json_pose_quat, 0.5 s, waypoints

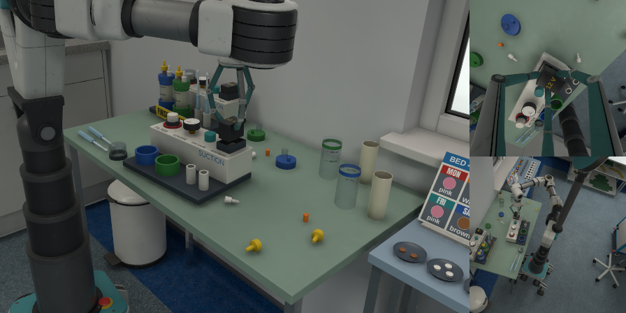R 412 -228 966, 0 0 -100, -98 -21 0, 39, tips 0 -25 199, 23 14 200, -22 14 200. Base. Camera -241 -1096 1394, 55 72 -44, 80 -59 3
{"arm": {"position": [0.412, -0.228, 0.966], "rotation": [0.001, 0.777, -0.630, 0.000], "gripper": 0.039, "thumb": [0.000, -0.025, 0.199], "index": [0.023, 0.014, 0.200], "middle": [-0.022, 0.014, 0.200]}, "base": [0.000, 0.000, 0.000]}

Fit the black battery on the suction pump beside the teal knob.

{"arm": {"position": [0.414, -0.228, 0.955], "gripper": 0.024, "thumb": [0.000, -0.017, 0.197], "index": [0.007, 0.007, 0.195], "middle": [-0.006, 0.007, 0.195]}}
